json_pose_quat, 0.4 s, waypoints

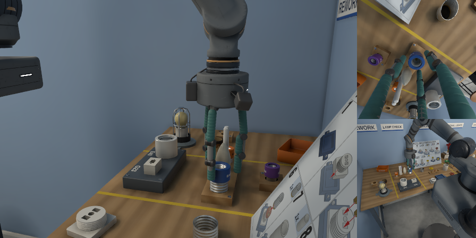R 616 115 70, -1 0 -100, -27 -96 0, 62. Camera 687 -436 326, -27 93 -26, 96 27 -2
{"arm": {"position": [0.616, 0.115, 0.070], "rotation": [0.002, 0.991, -0.136, -0.007], "gripper": 0.062}}

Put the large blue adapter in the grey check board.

{"arm": {"position": [0.616, 0.115, 0.059], "rotation": [0.001, 0.991, -0.136, -0.006]}}
